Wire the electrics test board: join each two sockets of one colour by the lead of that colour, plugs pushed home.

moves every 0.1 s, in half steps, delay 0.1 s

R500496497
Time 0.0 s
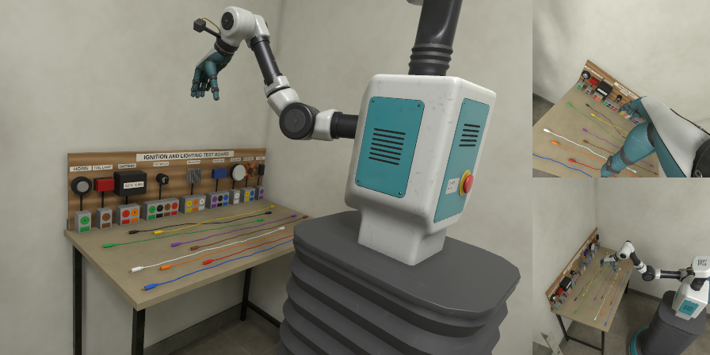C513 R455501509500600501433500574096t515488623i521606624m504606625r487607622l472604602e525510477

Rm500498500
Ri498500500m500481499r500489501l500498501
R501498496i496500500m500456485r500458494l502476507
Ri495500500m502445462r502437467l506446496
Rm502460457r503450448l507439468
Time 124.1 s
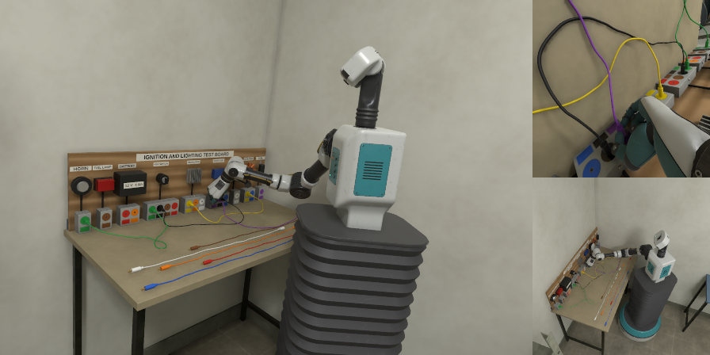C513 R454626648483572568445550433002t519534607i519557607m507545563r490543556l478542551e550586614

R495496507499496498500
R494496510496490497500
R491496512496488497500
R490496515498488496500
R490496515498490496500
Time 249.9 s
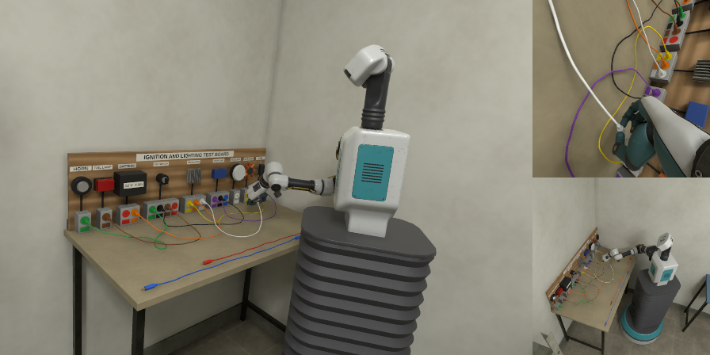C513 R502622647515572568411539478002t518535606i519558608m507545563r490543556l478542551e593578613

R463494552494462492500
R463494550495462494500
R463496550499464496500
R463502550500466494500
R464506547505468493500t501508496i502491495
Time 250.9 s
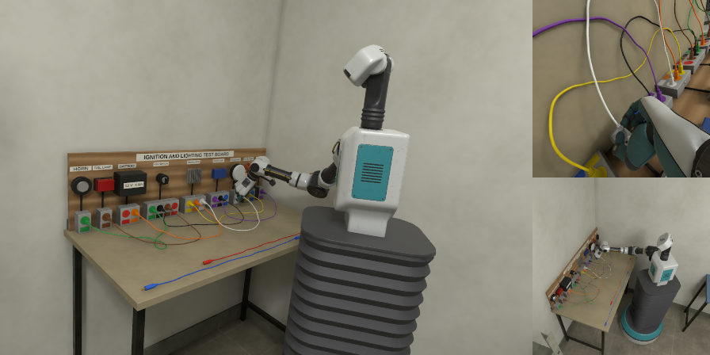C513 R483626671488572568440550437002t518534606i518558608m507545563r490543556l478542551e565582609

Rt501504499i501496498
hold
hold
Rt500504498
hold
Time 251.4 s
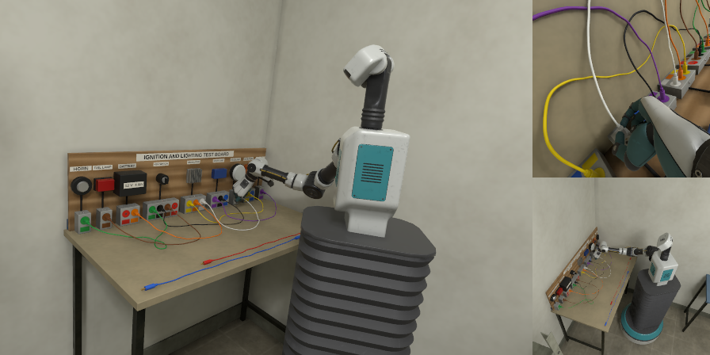C513 R483627672488572569441550437002t518534606i519558608m507545563r490543556l478542551e565582609

hold
R503494497
R506494498
hold
hold
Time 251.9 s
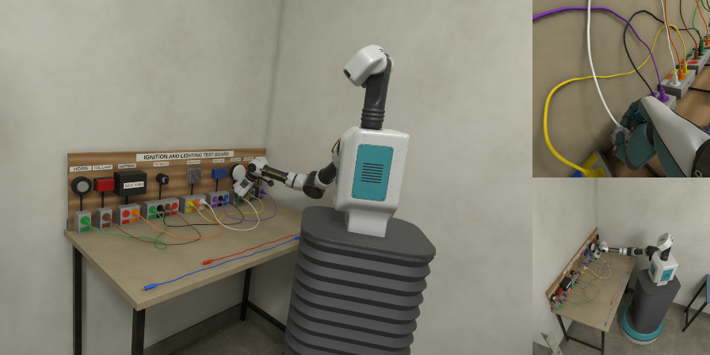C513 R483627672488572569441550437002t518534606i519558608m507545563r490543556l478542551e565582609

hold
R498496501
R498496504
R495496504
R495494504
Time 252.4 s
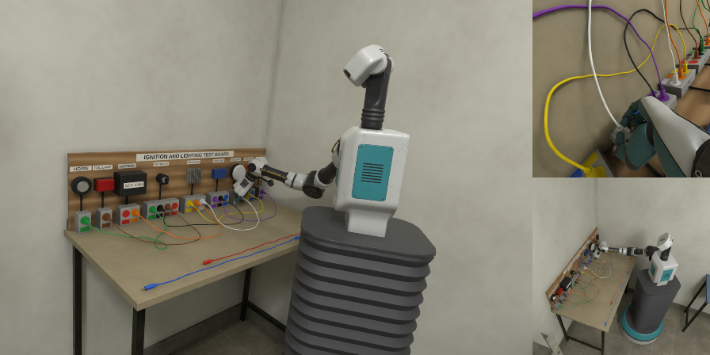C513 R482627673488572569441550437002t518534606i519558608m507545563r490543556l478542551e564581609

R494494505
R494496505
hold
Ri501495497
Rt500505498i501494497
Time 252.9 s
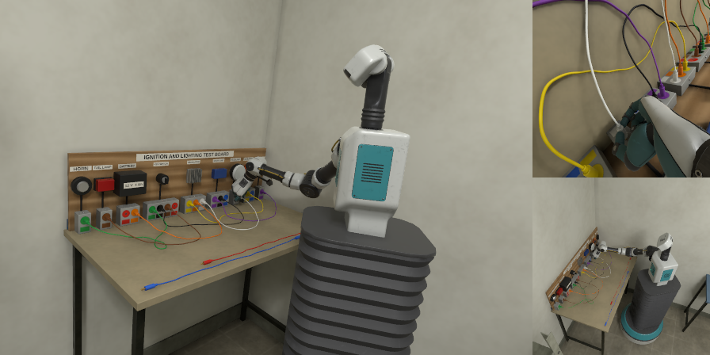C513 R481627674488572569441550437002t518534606i519558608m507545563r490543556l478542551e561581609

Rt500506497i501493496
Rt500507497i501492496
R500494500501498502500t501513493i502487492m500500501r500500501l501500501
R497492503503496503500t502521487i504481486
R497492505501492502500t502523485i503479484
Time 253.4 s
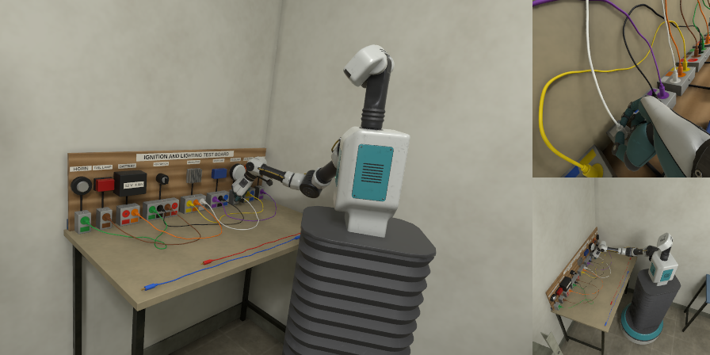C513 R481626674487571569441550437001t518534606i522557607m507545564r490543557l479542551e562581609

R494492505500490500500t502524485r500500499
R492490506500490500500t503524485i503479484m500500499l500500499
hold
hold
hold
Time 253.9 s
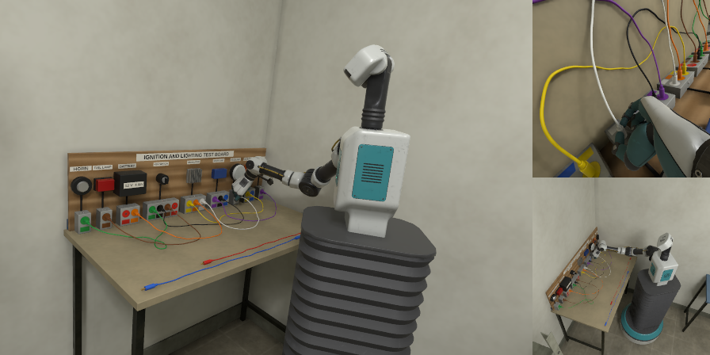C513 R480626675483572568445550433002t519535607i519557608m507545563r490543556l478542551e560580609

R495492504499496498500
R492490506496490495500
R489490509496488495500
R486490512497490497500
R486492512499492498500
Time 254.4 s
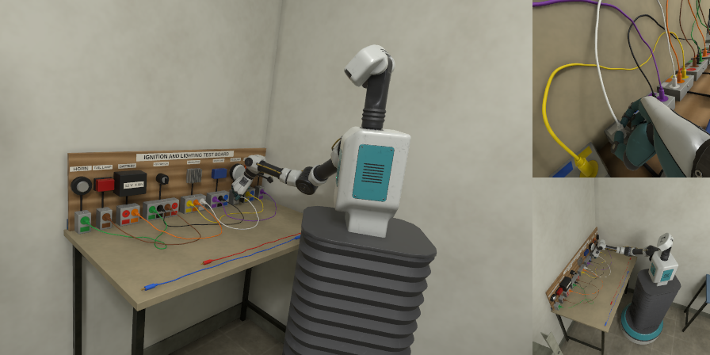C513 R480626675481574565451550428001t521535606i519558608m507545563r490543556l478542551e556578609

R486492512499492498500
hold
hold
R494490505
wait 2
R500492500506514508500t498512494i502487493
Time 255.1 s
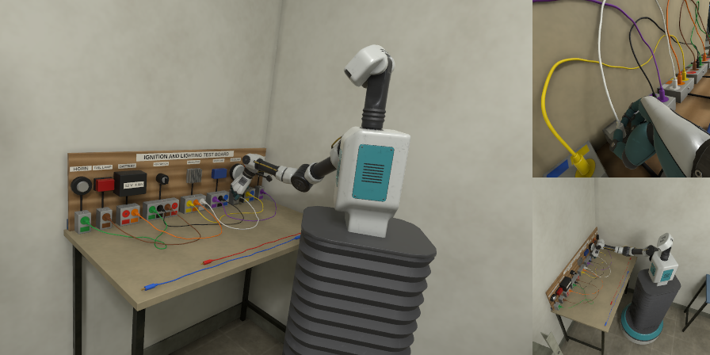C513 R478626676480575562455549426000t523536606i519558608m507545563r490543556l478542551e551576609

R505494493510526512500t500500499i500499500
R505496490508522509500t500498500i499502500
R504494489t501496500i498504500
R506484479501500502500t500495501i499506499m500499503r500499502l500499501
R511474467500498500500t497495501i499505500m500499506r500497503l501497503
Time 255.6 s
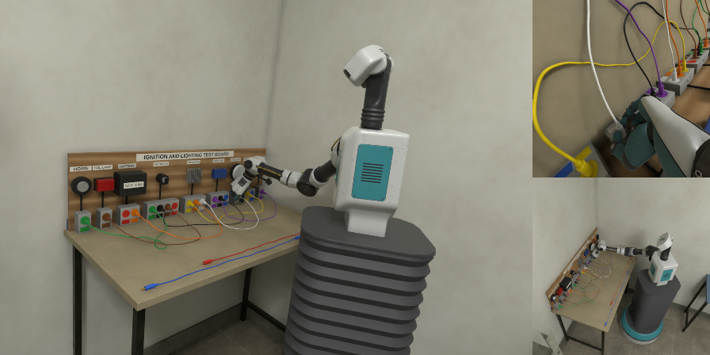C513 R479626675484571568444550434005t523532607i519561608m507545563r490543556l478542551e560580609

R512462453496498498500t495497500r500498506l500499504
R512454443493498498500t496500499m499500506r500499504l500499503
R509456440490496498500m499500506r500500503l500499505
R510466447489496496500r500500502
R507478465r500500502l501500504
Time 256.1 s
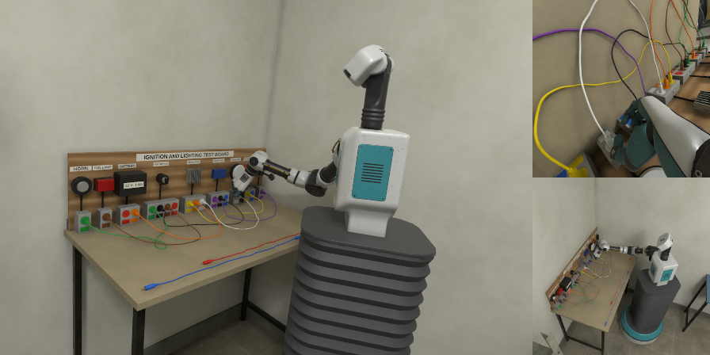C513 R481618664483574565445548431010t518529606i518565608m506543572r490540562l478539556e568580612

Rr500500502
Rr500500502
Rr500500502
hold
B498501496
